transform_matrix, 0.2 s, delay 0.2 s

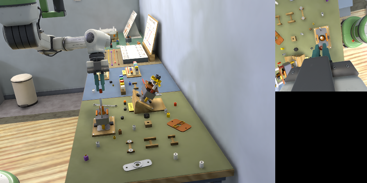R 582 64 177, 1 -41 -91, -100 -1 -1, 13. Base. Camera 658 -991 608, 8 91 -40, 99 -11 -6
matrix: 0.009 -1.000 0.010 0.582 -0.914 -0.012 -0.405 0.064 0.405 -0.006 -0.914 0.177; gripper: 0.013
base: 0.000 0.000 0.000

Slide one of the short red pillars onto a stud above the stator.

matrix: 0.001 -1.000 0.008 0.577 -0.914 -0.004 -0.405 0.068 0.405 -0.007 -0.914 0.167; gripper: 0.000
